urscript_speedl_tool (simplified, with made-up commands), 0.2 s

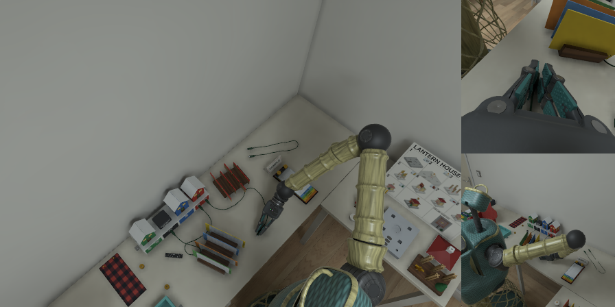R 144 1538 465, -50 54 -68, -81 -1 59, 10. Camera 1568, 0 87 50, 100 0 0

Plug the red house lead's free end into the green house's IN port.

speedl(in_tool([0.085, -0.047, -0.027, 0.00, 0.00, 0.00]), a=5)
rq_move(255)
